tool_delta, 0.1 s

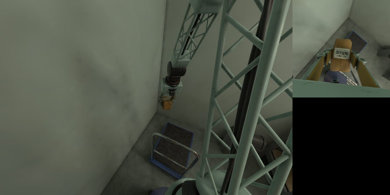R 164 534 619, -1 96 28, 100 -1 5, 68. Base. Head -15 38. Camera 1651, 0 62 79, 100 0 0

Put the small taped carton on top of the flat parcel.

R500499499501500500495 B493492543
